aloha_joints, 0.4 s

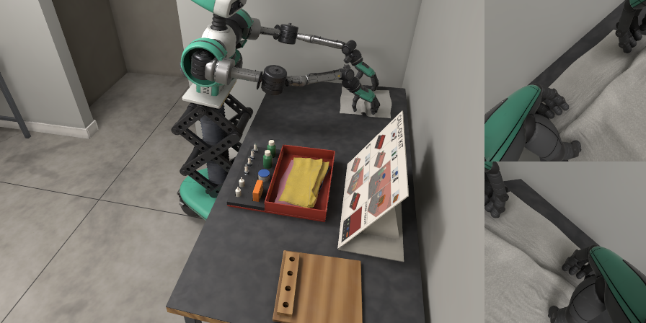R joints 87 0 -86 39 61 -49 40, 709 38 15, 1 9 -100, 99 16 3, 61, tips 15 8 123, 21 84 125, 4 85 125, -13 85 122, -27 84 111. L joints 77 36 -68 60 67 -52 14, 704 226 15, 0 -9 -100, -98 17 -1, 53, tips 15 -14 124, 21 -82 125, 4 -82 125, -13 -83 122, -27 -84 109. Torso joints 234. Base. Camera 635 -1583 975, -24 74 -63, 96 27 -5
[1.336, 0.620, -1.181, 1.048, 1.162, -0.902, 0.247, 0.55, 0.015, -0.014, 0.124, 0.021, -0.082, 0.125, 0.004, -0.082, 0.125, -0.013, -0.083, 0.122, -0.027, -0.084, 0.109, 1.511, 0.007, -1.505, 0.684, 1.063, -0.852, 0.691, 0.64, 0.015, 0.008, 0.123, 0.021, 0.084, 0.125, 0.004, 0.085, 0.125, -0.013, 0.085, 0.122, -0.027, 0.084, 0.111, 0.234, 0.000, 0.000, 0.000]

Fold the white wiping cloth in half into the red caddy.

[1.329, 0.618, -1.182, 1.042, 1.162, -0.892, 0.243, 0.62, 0.014, -0.008, 0.124, 0.021, -0.082, 0.125, 0.004, -0.084, 0.125, -0.013, -0.083, 0.121, -0.028, -0.085, 0.109, 1.505, -0.001, -1.506, 0.668, 1.064, -0.845, 0.683, 0.41, 0.016, 0.028, 0.123, 0.021, 0.074, 0.125, 0.004, 0.079, 0.125, -0.013, 0.080, 0.122, -0.027, 0.082, 0.109, 0.233, 0.000, 0.000, 0.000]
